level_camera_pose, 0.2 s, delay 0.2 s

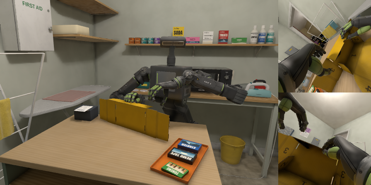R -36 314 1085, -20 34 -92, -22 -93 -30, 3, tips 15 55 122, 21 70 125, 3 75 128, -13 75 122, -27 72 109. L 95 263 990, -41 88 -24, 88 46 15, 61, tips 15 -9 124, 21 -85 125, 4 -85 125, -12 -85 122, -28 -87 109. Base. Camera 445, 0 21 98, 100 -1 0
R491578521480534408478407470003t500500500i500500500m500500500r500500500l500500500 L524566497459588476588546515061t500500500i500500500m500500500r500500500l500500500 B500500500

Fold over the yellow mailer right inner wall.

R491582521481538410476409466000t503518490i500494499m501477493r500494499l500497500 L528565484469593480595530491061t501500500i500501500
